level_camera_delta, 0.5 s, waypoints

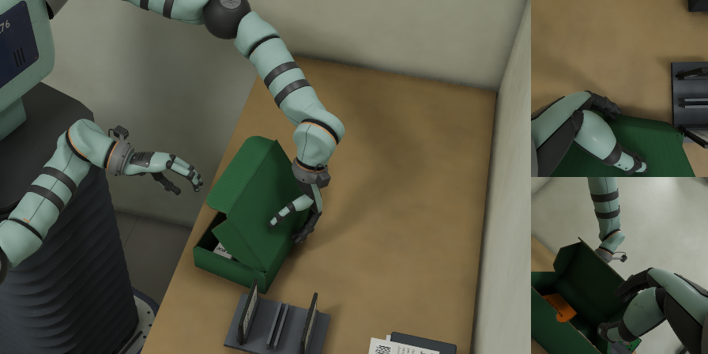R -145 1067 915, 62 77 -15, 72 -64 -26, 45, tips 13 11 104, 18 69 106, 3 69 105. L 43 1128 859, -66 58 -49, -56 -80 -19, 71, tips 12 2 105, 18 -81 105, 4 -81 106. Base. Camera 1211, 0 75 66, 100 0 0

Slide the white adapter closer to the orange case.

R507555480509504526503t500498500i500501500m500500500 L500500500500500500499t500499500i500500500m500501499 B500500500
